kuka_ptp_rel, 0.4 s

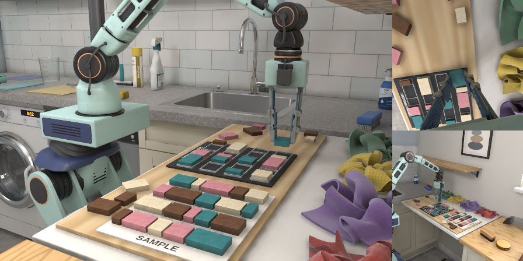R joints -18 38 -22 83 15 61 78, 593 39 69, 0 0 -100, 99 11 0, 35. Torso joints 348. Base. Camera 827 -864 325, -45 85 -26, 88 47 0

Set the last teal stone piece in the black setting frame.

PTP_REL {A1 1.31, A2 1.37, A3 -0.85, A4 -0.15, A5 1.64, A6 -0.95, A7 2.84}
GRIP(29.2)
